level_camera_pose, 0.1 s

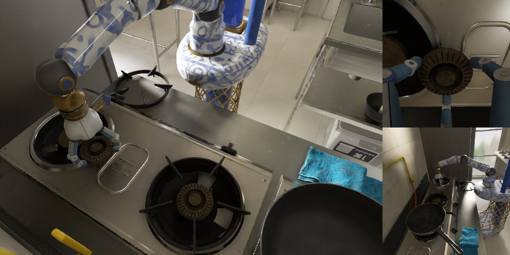R -269 553 370, 0 100 -1, 52 -1 -86, 88, tips 0 -54 146, 45 26 146, -44 26 146. Base. Camera 717, 0 78 63, 100 0 0
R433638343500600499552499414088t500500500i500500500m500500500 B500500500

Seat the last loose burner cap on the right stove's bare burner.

R422638350500600499552499414074t500527495i466480490m533481490
